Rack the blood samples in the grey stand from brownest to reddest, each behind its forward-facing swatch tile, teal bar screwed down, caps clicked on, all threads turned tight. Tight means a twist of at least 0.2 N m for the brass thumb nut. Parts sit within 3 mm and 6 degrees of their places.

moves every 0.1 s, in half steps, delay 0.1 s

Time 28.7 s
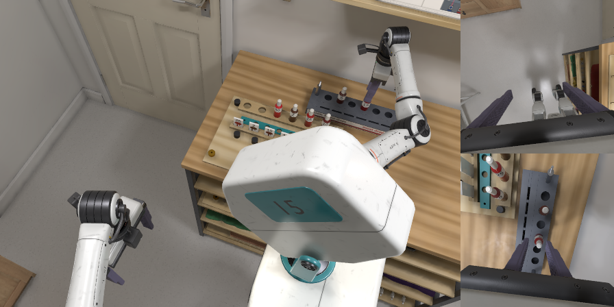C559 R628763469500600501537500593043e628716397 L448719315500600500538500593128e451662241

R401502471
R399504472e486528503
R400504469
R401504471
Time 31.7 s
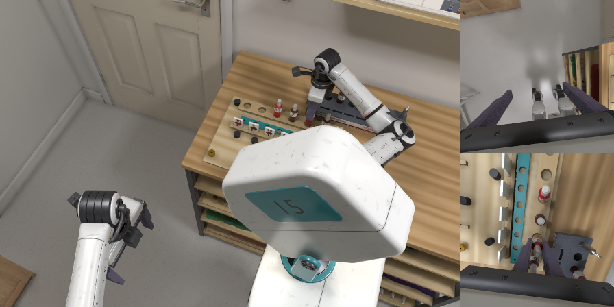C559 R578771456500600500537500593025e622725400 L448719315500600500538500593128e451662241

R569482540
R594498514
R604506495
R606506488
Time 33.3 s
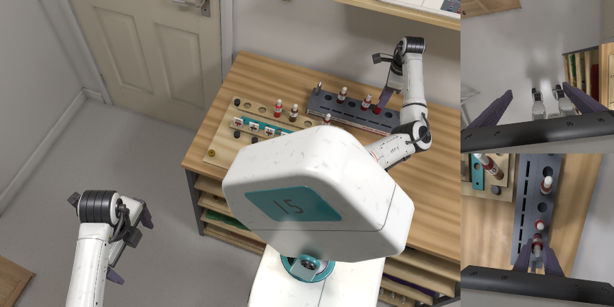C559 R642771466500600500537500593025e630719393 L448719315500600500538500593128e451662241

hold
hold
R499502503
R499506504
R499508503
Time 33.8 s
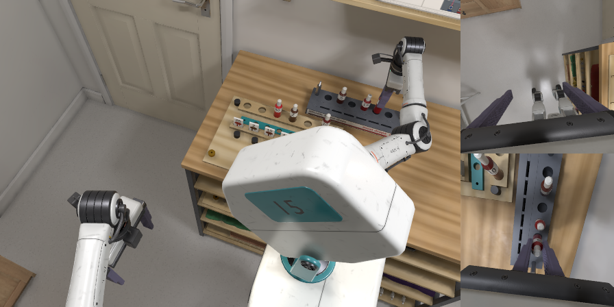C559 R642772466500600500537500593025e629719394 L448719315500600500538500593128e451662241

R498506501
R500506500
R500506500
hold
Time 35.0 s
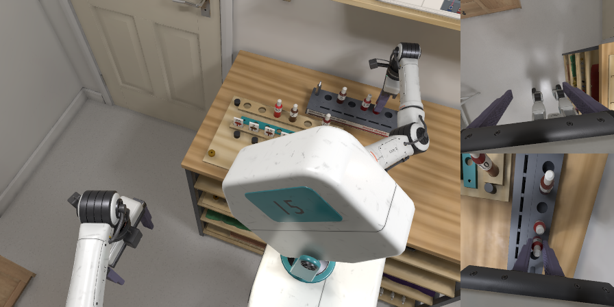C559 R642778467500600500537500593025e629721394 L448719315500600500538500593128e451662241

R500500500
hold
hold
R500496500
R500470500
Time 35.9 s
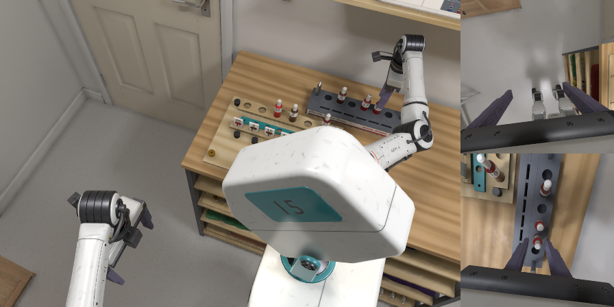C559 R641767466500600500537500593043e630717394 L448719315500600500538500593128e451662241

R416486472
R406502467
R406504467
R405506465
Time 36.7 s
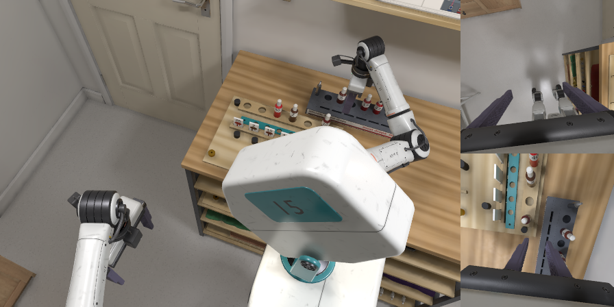C559 R604761454501600501537499593043e629724390 L448719315500600500538500593128e451662241

R442512480
R467510490
R489504498
hold
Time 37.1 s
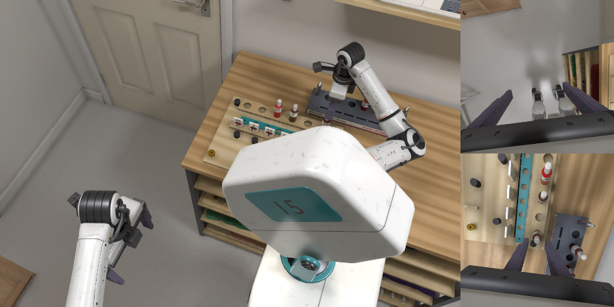C559 R591763450501600500537500593043e628726392 L448719315500600500538500593128e451662241

hold
R500534500
R500568500
R500574500
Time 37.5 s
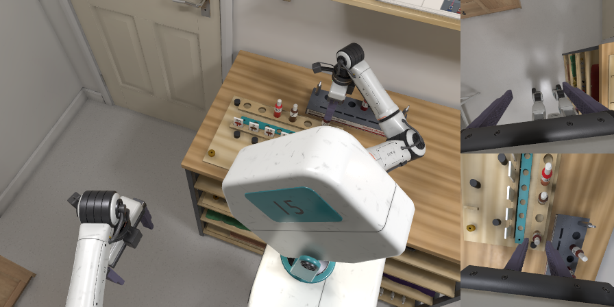C559 R591769450500600500537500593043e628728389 L448719315500600500538500593128e451662241

R500560500
R500534500
R500510500
hold
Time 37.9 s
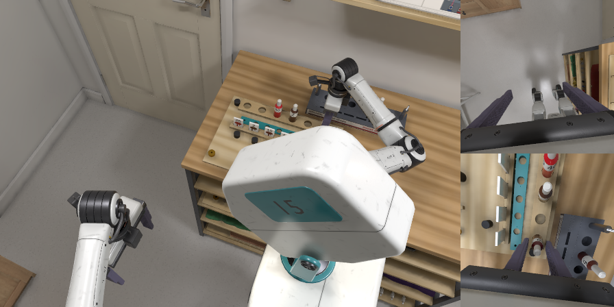C559 R591779450500600500537500593043e628730387 L448719315500600500538500593128e451662241

R500500500502500499460
R500500500500500500460
R500500500500500500460
hold
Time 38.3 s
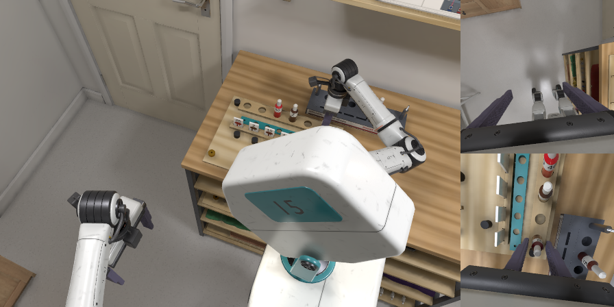C559 R591779450500600500537500593043e628730387 L448719315500600500538500593128e451662241

R500500500500500500463
hold
R500494500
R500470500
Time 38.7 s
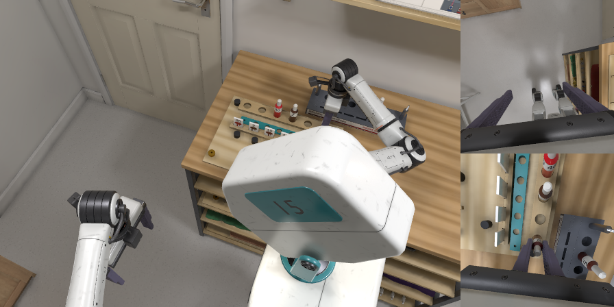C559 R591779450500600500537500593025e628730387 L448719315500600500538500593128e451662241

R506448506
R533454529
R558476552
R572492562
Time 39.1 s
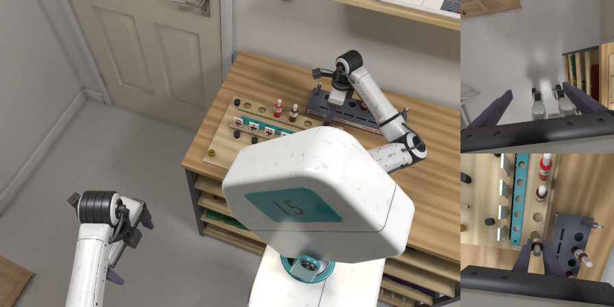C559 R596770454500600500537500593025e628725391 L448719315500600500538500593128e451662241

R576498565
R576500567
R573502564
R561506553
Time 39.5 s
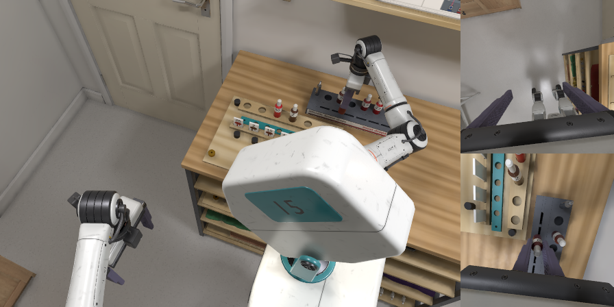C559 R610770466499600499537501593025e627720396 L448719315500600500538500593128e451662241

R546510541
R527506522
hold
hold
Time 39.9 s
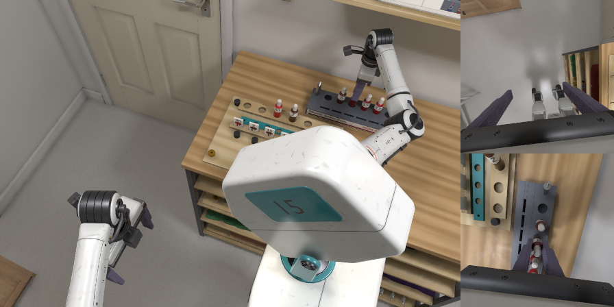C559 R620771475500600499537501593025e625716401 L448719315500600500538500593128e451662241

hold
R501504502
R499508503
R498508501
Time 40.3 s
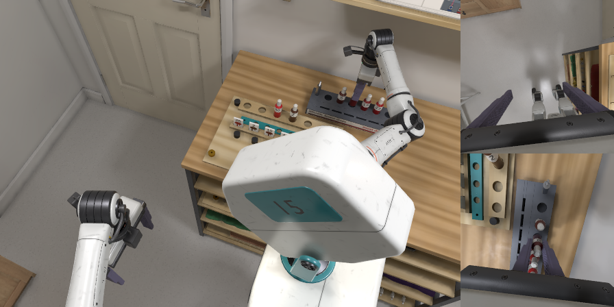C559 R621772475500600500537500593025e625717401 L448719315500600500538500593128e451662241

R500506500
R500506500
R500506500
hold
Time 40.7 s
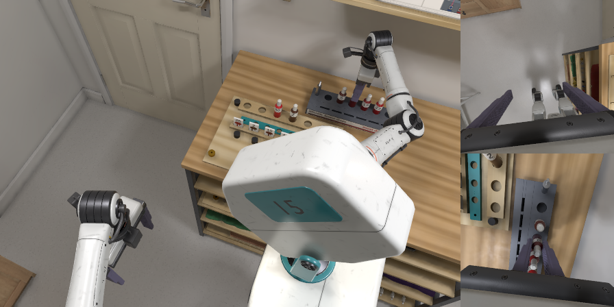C559 R620773475500600500537500593025e625717401 L448719315500600500538500593128e451662241

hold
hold
R500512500
R500524500e495516498
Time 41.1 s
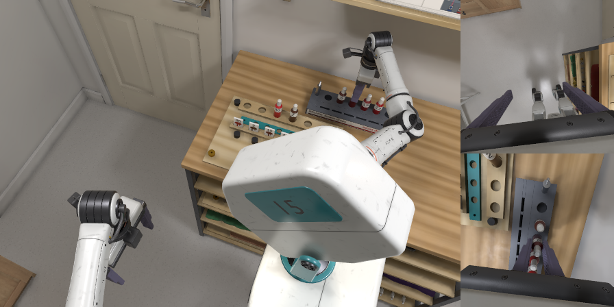C559 R620775475500600500537500593025e625717401 L448719315500600500538500593128e451662241

R500522500
R500512500500500500518
hold
R499502498
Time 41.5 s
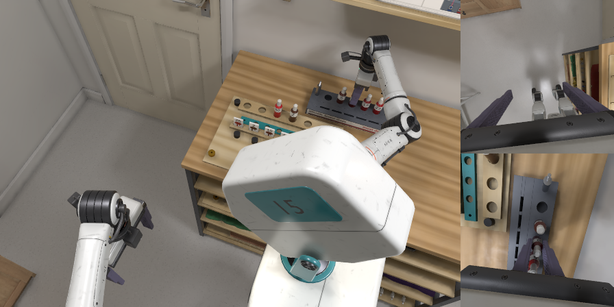C559 R620778475500600500537500593025e624719401 L448719315500600500538500593128e451662241

hold
R500500500
hold
R500494500
R500466500
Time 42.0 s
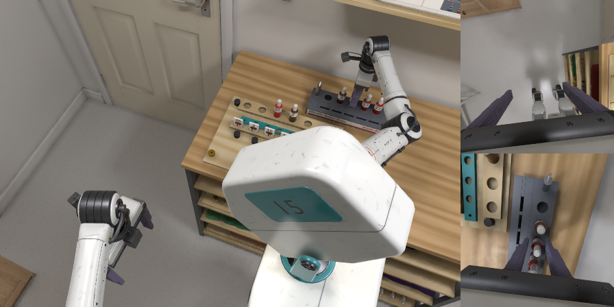C559 R620778475500600500537500593043e624719400 L448719315500600500538500593128e451662241

R496436499e494496508
R480424496e491496512
R461428490e493492511
R432456481
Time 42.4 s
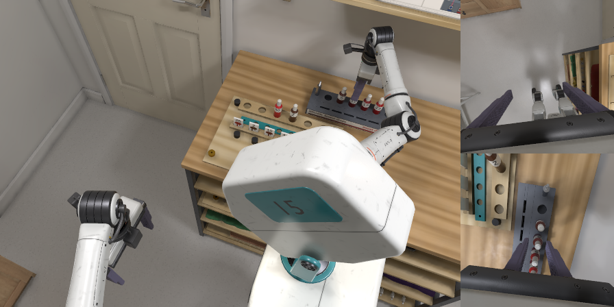C559 R618767475500600501537500593043e624718402 L448719315500600500538500593128e451662241

R407488477
R398502474e493508505
R395504473
R395504471
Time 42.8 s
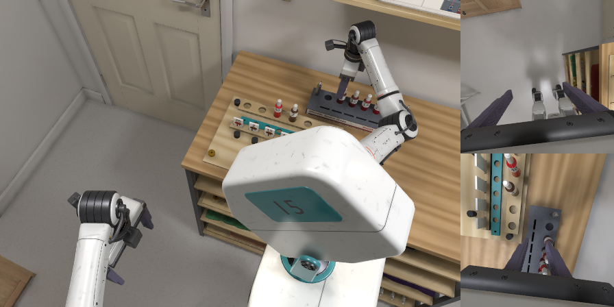C559 R600761470501600501537499593043e622719403 L448719315500600500538500593128e451662241

R395504473
R395504473
R398504474
R414508477
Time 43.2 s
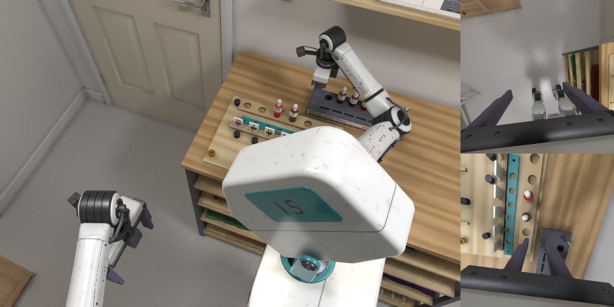C559 R574762463501600500537499593043e617720408 L448719315500600500538500593128e451662241

R435512483
R463508492
hold
hold
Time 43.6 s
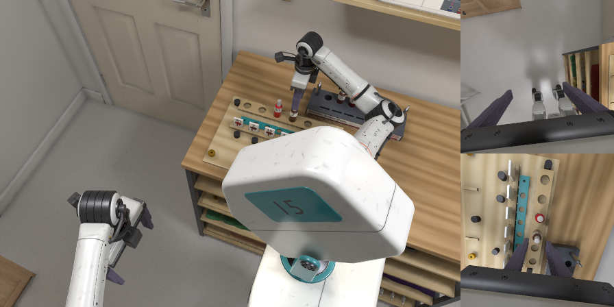C559 R563763461501600500537500593043e614719411 L448719315500600500538500593128e451662241

hold
R500536500
R500568500
R502574499
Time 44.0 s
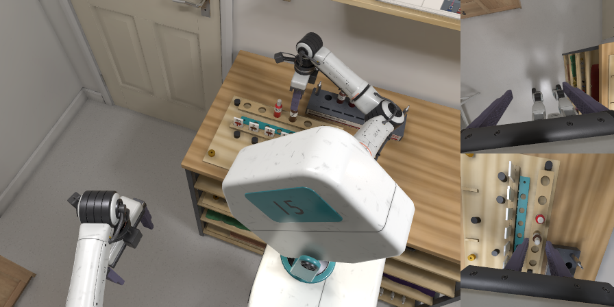C559 R563769460500600500537500593043e615720410 L448719315500600500538500593128e451662241

R501560502
R500534500
R500510500
hold
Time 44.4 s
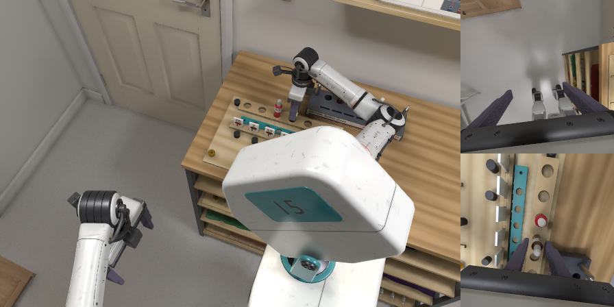C559 R563779461500600500537500593043e616722408 L448719315500600500538500593128e451662241

R500500500501500502460
R500500500500500500460
R500500500500500500460
hold
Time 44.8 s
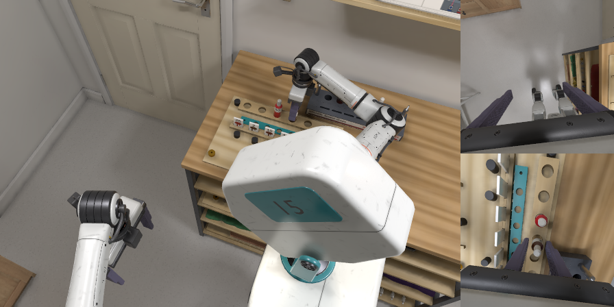C559 R563779461500600500537500593043e616722408 L448719315500600500538500593128e451662241

R500500500500498500460
hold
R500494500
R500464500
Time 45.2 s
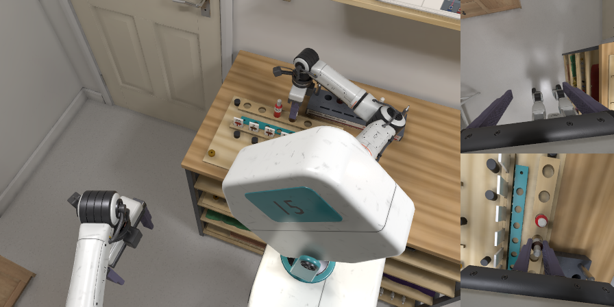C559 R563779461500600500536500593025e616722408 L448719315500600500538500593128e451662241

R506438504
R536444524
R568468544
R587492554500502500500
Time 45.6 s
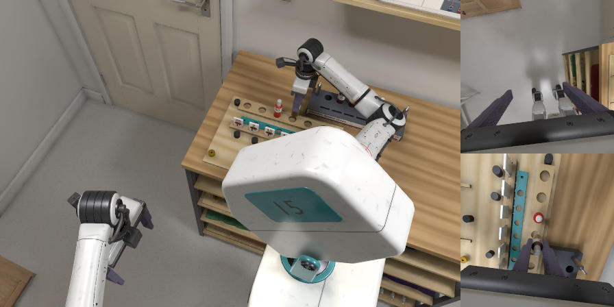C559 R568768464499600500536500593025e616720409 L448719315500600500538500593128e451662241

R592504557
R593508561
R591510559
R578514549
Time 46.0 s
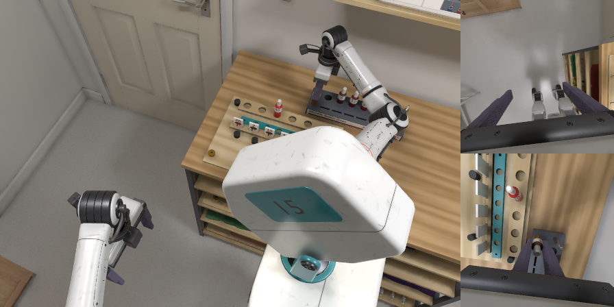C559 R588769477499600499537501593025e617717410 L448719315500600500538500593128e451662241

R560514538
R533508522
hold
R501500502
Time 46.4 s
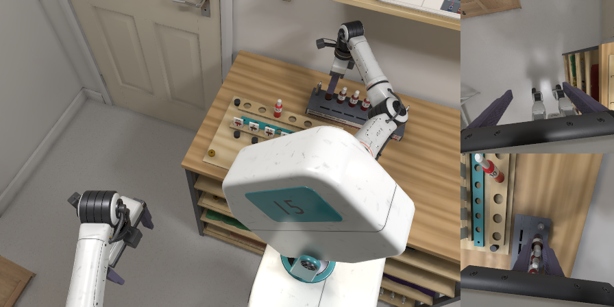C559 R599771483499600500537500593025e616716411 L448719315500600500538500593128e451662241

hold
hold
R500504500
R500508500
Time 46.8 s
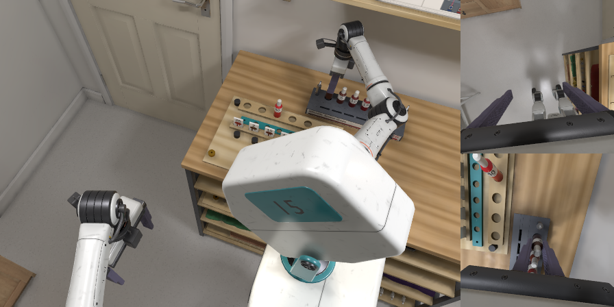C559 R599772483500600500537500593025e616716411 L448719315500600500538500593128e451662241

R500508500
R500506500
R500506500
R500506500
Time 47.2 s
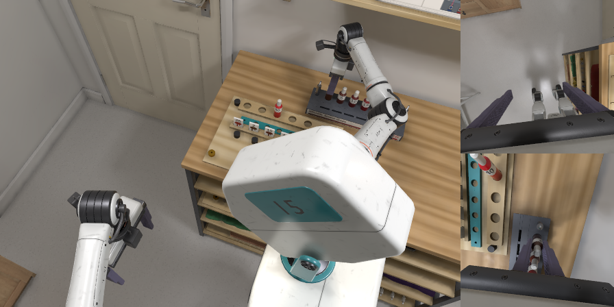C559 R599773483500600500537500593025e616716411 L448719315500600500538500593128e451662241

hold
hold
hold
R498512501
R500524500
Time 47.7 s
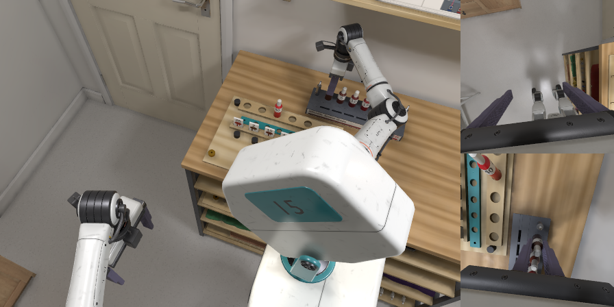C559 R599774483500600500537500593025e616717411 L448719315500600500538500593128e451662241

R500520500
R500512500500500500518
hold
hold
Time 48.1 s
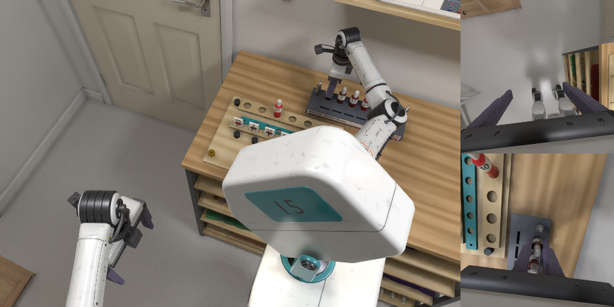C559 R599778483500600500537500593025e616717410 L448719315500600500538500593128e451662241

hold
hold
hold
R500496500
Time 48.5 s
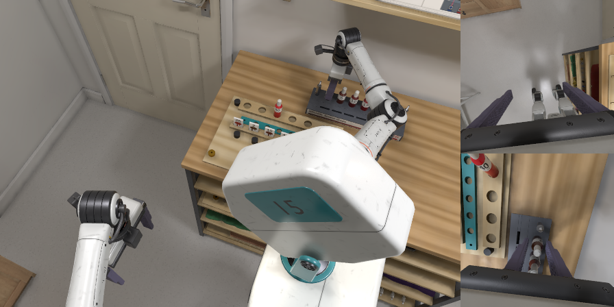C559 R599778483500600500537500593043e616717410 L448719315500600500538500593128e451662241

R500470500
R497442499
R486426496
R473424490
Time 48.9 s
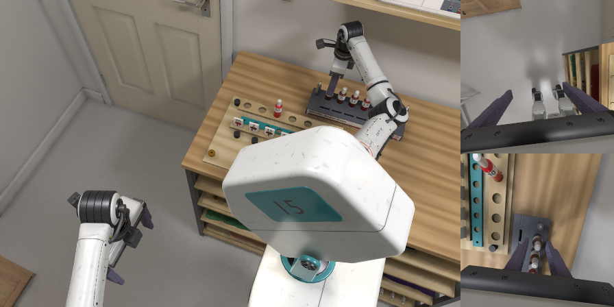C559 R598767483500600500537500593043e616715411 L448719315500600500538500593128e451662241

R445452481
R421486473
R408502466
R405504465
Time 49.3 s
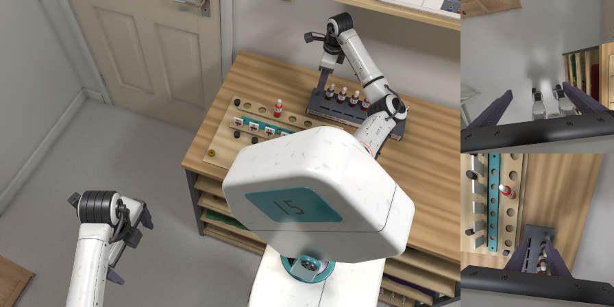C559 R582761478501600501537499593043e614714413 L448719315500600500538500593128e451662241

R406502467
R406502467
R406504467
R408506468
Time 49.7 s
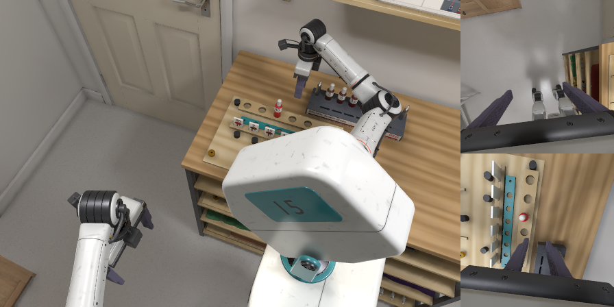C559 R562762470501600500537499593043e610713416 L448719315500600500538500593128e451662241

R425508473
R444510479
R469508490
hold
